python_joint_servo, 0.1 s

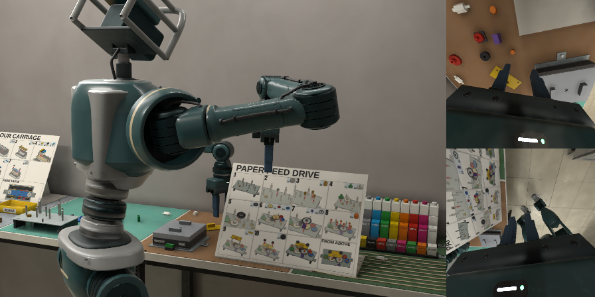R joints 104 41 -90 117 104 -93 -69, 377 -129 1115, -2 0 -100, -56 -83 1, 19. L joints 75 49 -98 94 79 -73 -28, 466 254 883, -1 1 -100, -97 -25 0, 43. Torso joints 468. Base. Camera -477 -1322 1408, 51 85 -17, 86 -51 1
right.servo_j([1.815, 0.708, -1.579, 2.038, 1.819, -1.626, -1.207])
right.gripper.move(0.019)
left.servo_j([1.316, 0.854, -1.703, 1.643, 1.372, -1.273, -0.487])
left.gripper.move(0.043)
torso.move(0.468)
base.move(0.000, 0.000, 0.000)

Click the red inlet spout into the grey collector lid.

right.servo_j([1.814, 0.709, -1.579, 2.038, 1.819, -1.625, -1.208])
left.servo_j([1.338, 0.720, -1.703, 1.384, 1.441, -1.260, -0.786])
left.gripper.move(0.040)
